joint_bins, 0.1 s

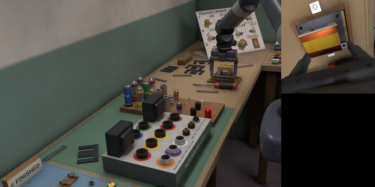R joints 52 62 60 0 58 38, 415 -458 841, 0 0 -100, -100 0 0, 95. Torso joints 516. Base. Camera 91 951 1329, 45 -82 -37, -89 -46 -7

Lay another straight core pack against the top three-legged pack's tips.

128 128 128 128 128 128 199 128 128 128 128
